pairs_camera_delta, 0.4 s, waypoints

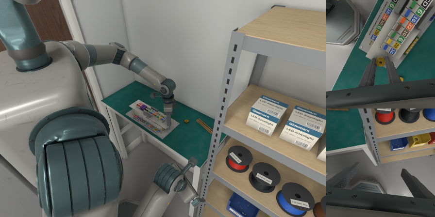R 117 322 767, 39 44 81, 51 63 -58, 128. L 35 82 1140, 5 76 65, 3 -65 76, 27. Base. Camera 883, -5 -75 -66

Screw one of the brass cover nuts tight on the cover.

R: position x=+0 y=+0 z=+0 rotation rx=+0.1 ry=+0.0 rz=+0.0 | L: position x=-1 y=+0 z=+0 rotation rx=+3.1 ry=+45.4 rz=+39.5 grip=-14 | base forward=+0 left=+0 turn_left=+0.0
